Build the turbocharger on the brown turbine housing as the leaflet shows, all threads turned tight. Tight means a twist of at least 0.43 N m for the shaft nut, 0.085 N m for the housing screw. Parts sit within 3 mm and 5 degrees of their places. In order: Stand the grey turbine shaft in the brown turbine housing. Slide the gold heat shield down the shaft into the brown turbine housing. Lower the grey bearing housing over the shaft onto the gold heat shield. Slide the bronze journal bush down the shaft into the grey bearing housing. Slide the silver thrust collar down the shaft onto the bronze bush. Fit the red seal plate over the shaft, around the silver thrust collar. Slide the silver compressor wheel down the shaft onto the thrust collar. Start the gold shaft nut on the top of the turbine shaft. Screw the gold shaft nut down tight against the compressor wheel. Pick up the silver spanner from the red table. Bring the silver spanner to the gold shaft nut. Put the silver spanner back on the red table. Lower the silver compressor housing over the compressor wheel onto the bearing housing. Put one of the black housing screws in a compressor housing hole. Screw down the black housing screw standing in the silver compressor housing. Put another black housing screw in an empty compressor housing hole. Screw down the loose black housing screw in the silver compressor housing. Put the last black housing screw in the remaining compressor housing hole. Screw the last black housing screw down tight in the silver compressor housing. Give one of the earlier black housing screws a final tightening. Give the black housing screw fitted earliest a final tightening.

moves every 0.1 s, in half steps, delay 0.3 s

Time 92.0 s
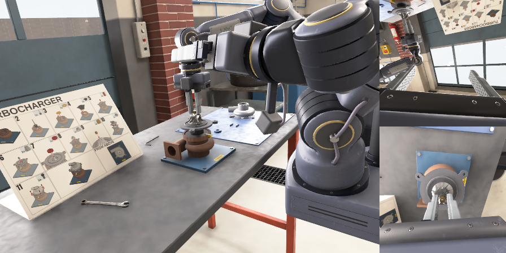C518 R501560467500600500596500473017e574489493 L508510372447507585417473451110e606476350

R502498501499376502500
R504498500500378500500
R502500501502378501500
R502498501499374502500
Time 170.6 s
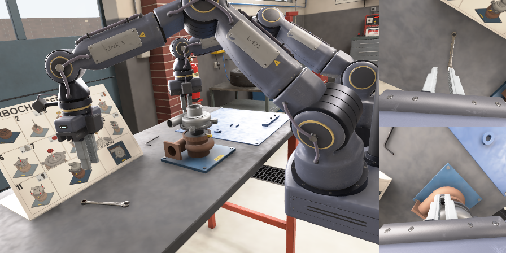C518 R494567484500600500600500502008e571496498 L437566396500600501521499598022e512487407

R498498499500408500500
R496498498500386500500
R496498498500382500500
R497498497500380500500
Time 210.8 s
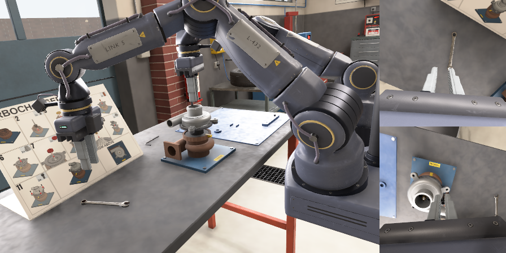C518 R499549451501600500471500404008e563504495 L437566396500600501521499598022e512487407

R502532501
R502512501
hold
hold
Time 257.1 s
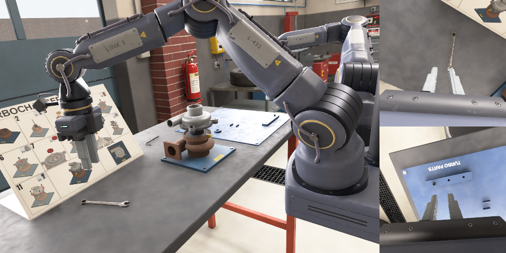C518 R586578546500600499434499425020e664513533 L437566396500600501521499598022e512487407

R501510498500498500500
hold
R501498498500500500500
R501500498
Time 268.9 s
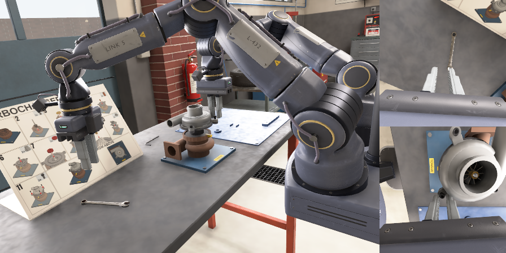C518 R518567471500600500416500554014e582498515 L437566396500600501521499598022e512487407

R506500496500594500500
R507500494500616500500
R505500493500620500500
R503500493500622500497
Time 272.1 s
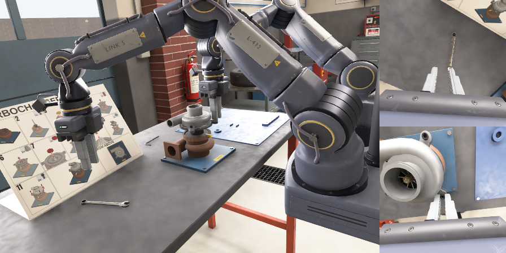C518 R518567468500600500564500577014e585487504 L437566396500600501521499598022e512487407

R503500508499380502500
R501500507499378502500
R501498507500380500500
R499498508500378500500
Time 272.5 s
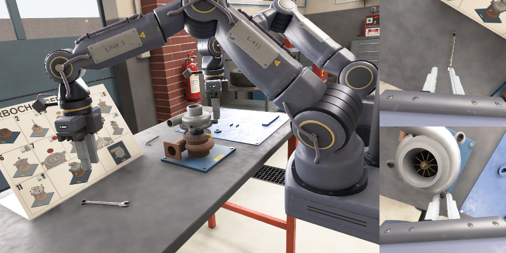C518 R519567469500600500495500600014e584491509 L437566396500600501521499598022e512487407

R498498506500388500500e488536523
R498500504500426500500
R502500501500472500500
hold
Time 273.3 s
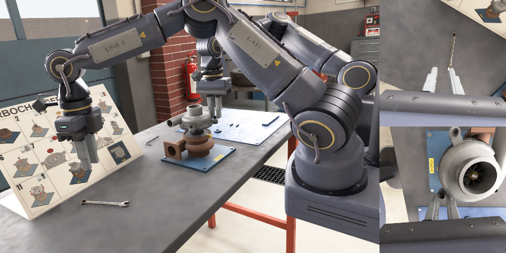C518 R518567471500600500415500553014e582499515 L437566396500600501521499598022e512487407

R507498494500594500500
R506498492502618501500
R504498491502622501500
R501498492499622502497
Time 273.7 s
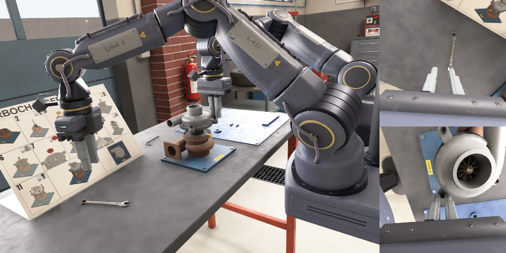C518 R518567470501600500439501580008e583496513 L437566396500600501521499598022e512487407

R500498494499622502500
R499498493500620500500
R498498495500610500505
R499498497500570500500
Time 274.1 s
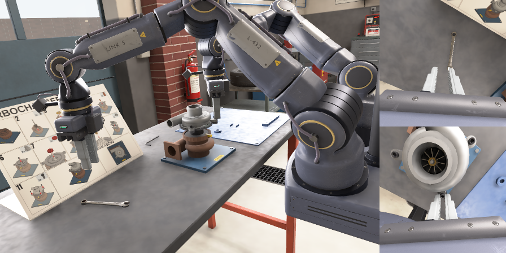C518 R519567469500600500521500598008e585490507 L437566396500600501521499598022e512487407

R500498500502512501500
R503498503501450503500
R504498506499404502500
R507500509500382500500e493532536
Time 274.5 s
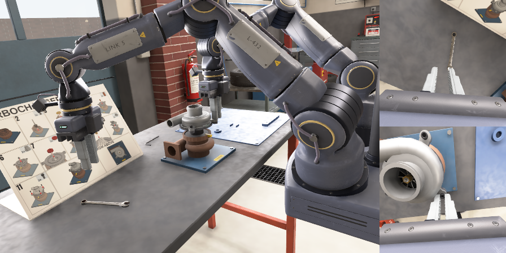C518 R518567468500600500564500577012e585487504 L437566396500600501521499598022e512487407

R505500509500380500500
R503500508500378500500
R501498507500380500500
R498498506500380500500
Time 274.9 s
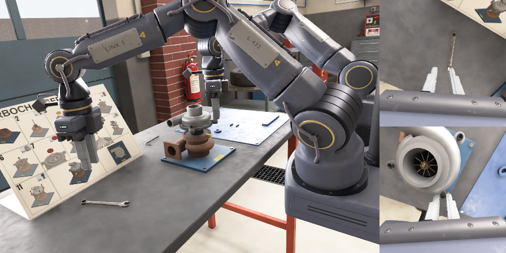C518 R519567469500600500495500600013e584492510 L437566396500600501521499598022e512487407

R498500506500388500493
R498500504499430502500
R502498501499486502500
R506498496500550500500
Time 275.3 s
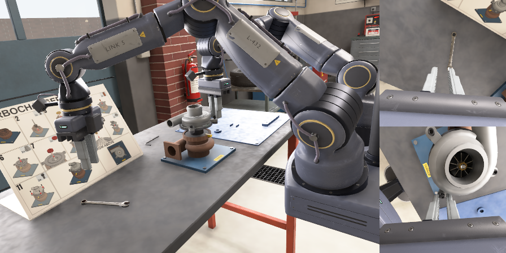C518 R518567471500600500424500565013e582498514 L437566396500600501521499598022e512487407

R507498494500594500500
R508498492500616500500
R506496492500622500500
R503496493500622500500
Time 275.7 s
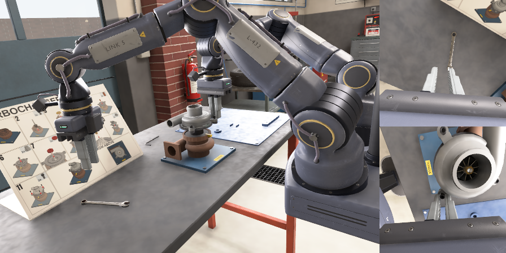C518 R518567470500600500439500579009e583496513 L437566396500600501521499598022e512487407

R501496492500620500500e501480477
R500496494500622500500
R498496495500610500505
R499496497500568500500
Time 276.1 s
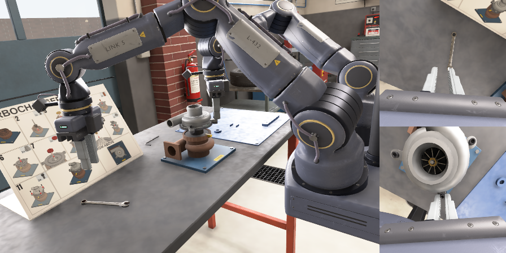C518 R519567469500600500520500598009e584490508 L437566396500600501521499598022e512487407

R503496499500514500500
R503496503500450500500
R506500507502406501500
R505500509499386502500
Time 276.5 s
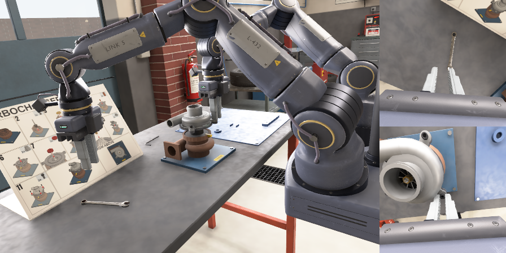C518 R518566468500600500563500577013e585487505 L437566396500600501521499598022e512487407

R505500509500380500500
R503500508500378500500
R500500506500380500500
R500498506500380500500
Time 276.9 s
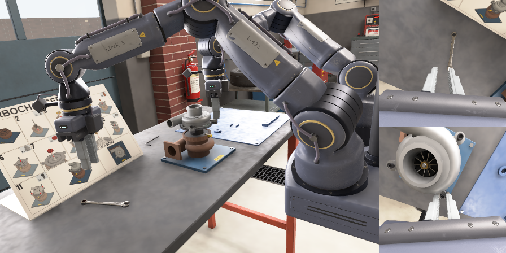C518 R519566469500600500496500600014e584492510 L437566396500600501521499598022e512487407

R498498506500386500500
R499498502499424502500
hold
R503498499500494500500
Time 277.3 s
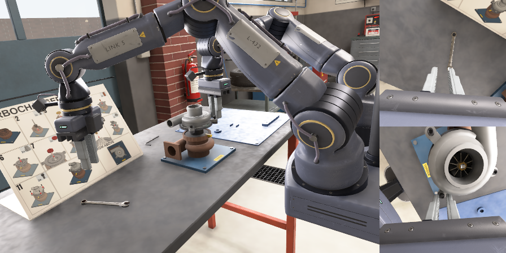C518 R518566471500600500423500564014e582498514 L437566396500600501521499598022e512487407

R502498501
hold
R504500502500502500493
R504500500500508500500
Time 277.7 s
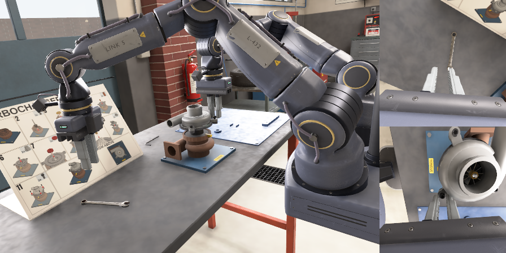C518 R518566471500600500415500553014e582499515 L437566396500600501521499598022e512487407

R504498500500518500500
R506498496500556500500
R507498494500594500500
R505498493500616500500e506476481
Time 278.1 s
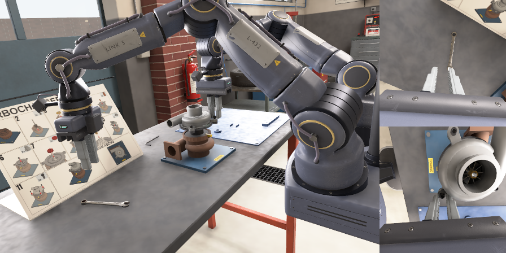C518 R518567471500600500419500558014e582498514 L437566396500600501521499598022e512487407

R505498493500620500500e506476481
R503498493500622500500e505474478
R501498492502622501500e503472473
R499498493502622501500
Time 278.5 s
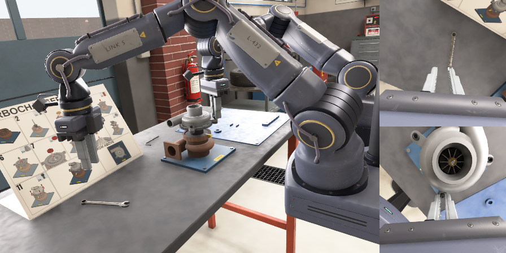C518 R519567470501600500477500597008e584493511 L437566396500600501521499598022e512487407

R499498493500614500505
R499498497499570502500
R502498501499512502500
R505498504500450500500
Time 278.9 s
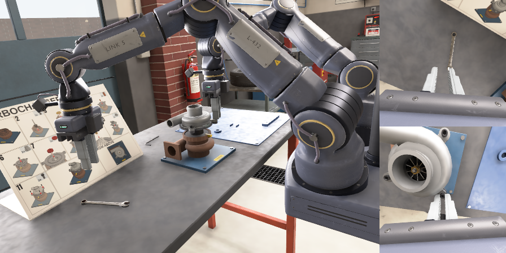C518 R518567468500600500557500582008e584488505 L437566396500600501521499598022e512487407

R507500505500404500500
R506500507500382500500
R503500508500378500500
R501498507502380501500
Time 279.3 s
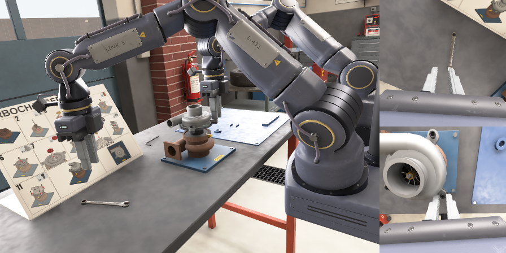C518 R518566468500600500538500593013e584489507 L437566396500600501521499598022e512487407

R500498506499380502500
R500498506499378502500
R499500508500386500493
R500500504500434500500
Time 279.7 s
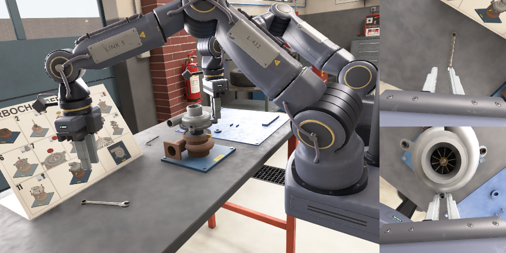C518 R518566470500600500455500590013e583494512 L437566396500600501521499598022e512487407

R502500501500488500500
R504498495500550500500
R507498494500594500500
R506498492500616500500e506476481
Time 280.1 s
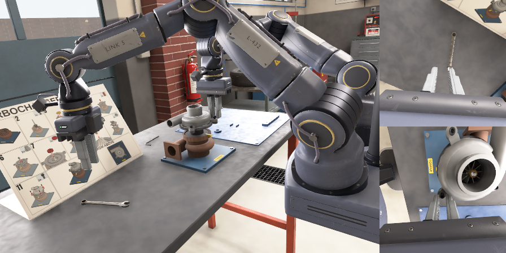C518 R518567471500600500418500558009e582498515 L437566396500600501521499598022e512487407

R505498493500622500500
R503498493500622500500
R501498492500622500500
R499498493500620500500
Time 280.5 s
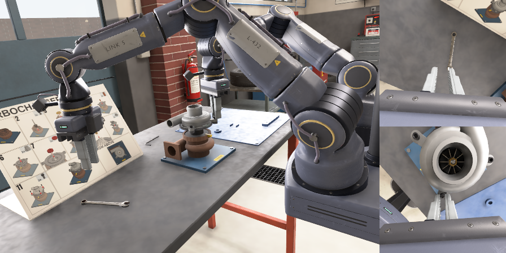C518 R519567470500600500478500597008e584493511 L437566396500600501521499598022e512487407

R498498495500612500505
R499498497502568501500
R502498501502512501500
R503498503500450500500
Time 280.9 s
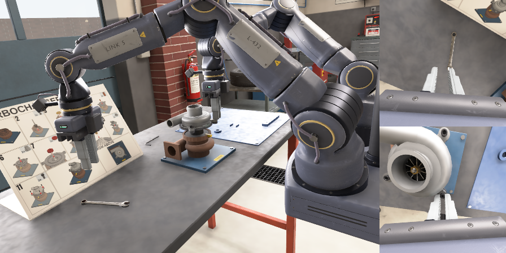C518 R518567468500600499557500582008e585488505 L437566396500600501521499598022e512487407

R504498506500406500500
R506498507500384500500
R505498509499378502500
R503498508499378502500
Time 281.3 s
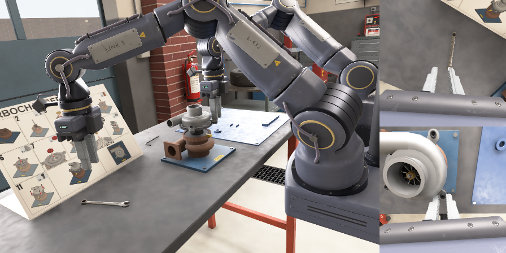C518 R518567468500600500537500593013e584489506 L437566396500600501521499598022e512487407

R501500507500380500500
R500500506500380500500
R498498506500388500500e488536523
R498498504500428500500
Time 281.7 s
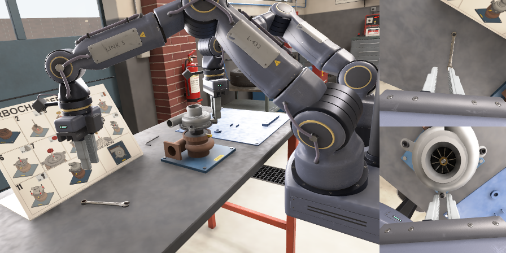C518 R518567470500600500455500589013e584494512 L437566396500600501521499598022e512487407

R501500503500470500500
hold
R503498499
R503498499500502500493
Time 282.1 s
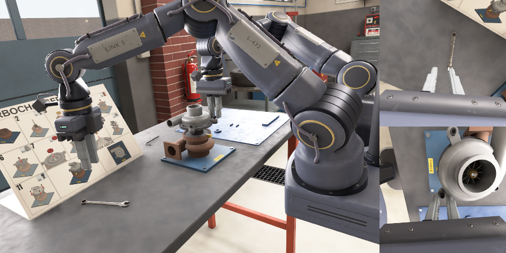C518 R518567471500600500415500553013e582499515 L437566396500600501521499598022e512487407

R503498499500506500500
R504500500500518500500
R505498498500556500500
R507498494500594500500
R506498492502616501500
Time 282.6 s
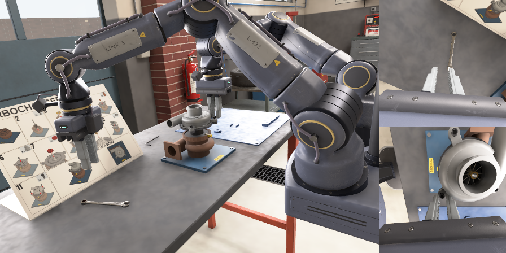C518 R518567471500600500417501556013e582499515 L437566396500600501521499598022e512487407

R506498492502620501500
R503498493499622502500
R501498492499620502500
R499496493500620500500
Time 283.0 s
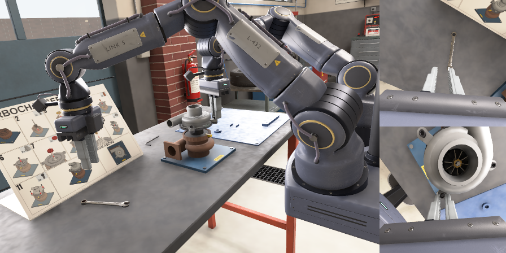C518 R519567470501600500468500595008e584493510 L437566396500600501521499598022e512487407

R498496495500612500505
R499496497500568500500
R502496501500512500500
R503496503500450500500
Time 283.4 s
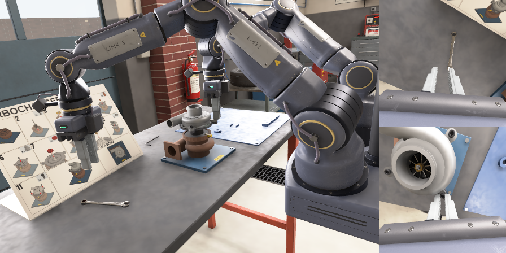C518 R518567468501600500549500587008e585487505 L437566396500600501521499598022e512487407

R506500507501406503500e497526529
R505500509501384503500
R505500509500380500500
R504498506500380500500
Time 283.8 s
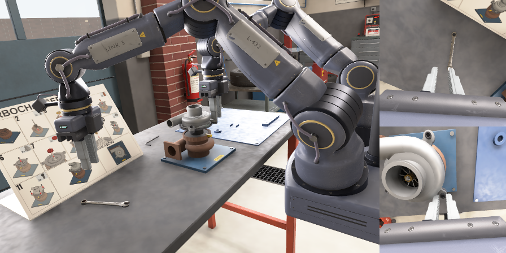C518 R518566468501600500546500589013e584489507 L437566396500600501521499598022e512487407

R501500507500378500500
R500500506500378500500
R498500506500390500493
R498498504500434500500
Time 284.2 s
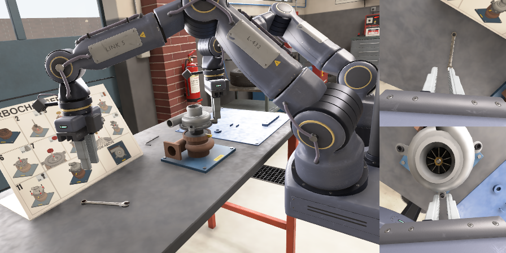C518 R518566470500600500464500593013e583495512 L437566396500600501521499598022e512487407

R502498501500488500500
R503498497500550500500
R507498494500594500500
R505498493500616500500
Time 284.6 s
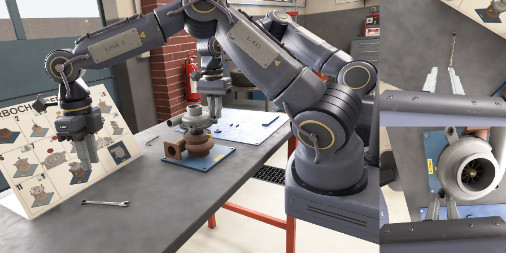C518 R518567471500600500417500556009e582499515 L437566396500600501521499598022e512487407

R505498493500622500500
R503498493500622500500e505474478
R501498492500620500500e503478477
R499498493502620501500e502476475
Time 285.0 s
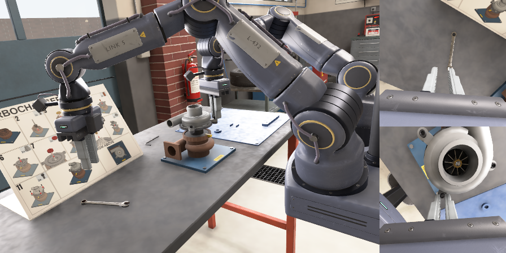C518 R519567470501600500468500595008e584493510 L437566396500600501521499598022e512487407

R499498493502614501505
R499498497500566500500
R502498501499512502500
R503498503499450502500
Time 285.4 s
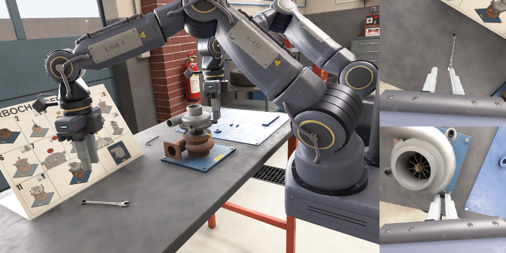C518 R518567468500600500549500587008e584488505 L437566396500600501521499598022e512487407

R507498505500406500500
R506498507500384500500
R503498508500380500500
R502498510502378501500
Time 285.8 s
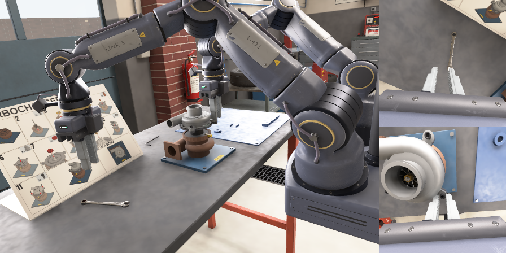C518 R518567468500600500546500589013e584489507 L437566396500600501521499598022e512487407

R501500507500382500500
R500500506499380502500
R498500506500388500500
R498498504500426500500
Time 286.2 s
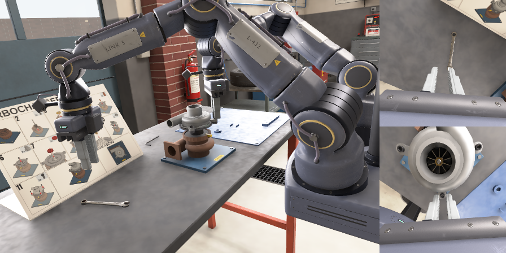C518 R518566470500600500464500593013e583495512 L437566396500600501521499598022e512487407

R502498501500470500500
hold
hold
R502498501500508500493
